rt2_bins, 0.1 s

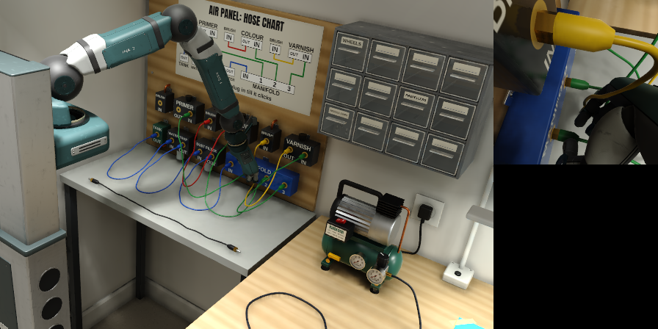R 626 -219 89, 52 42 -74, -17 -80 -58, 10, tips 18 29 106, 18 65 108, 7 44 74. Camera -746 -1068 897, 77 47 -43, 56 -82 10

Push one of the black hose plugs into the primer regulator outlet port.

0 115 127 141 128 128 125 225 128 128 128 128 128 128 128 128 128
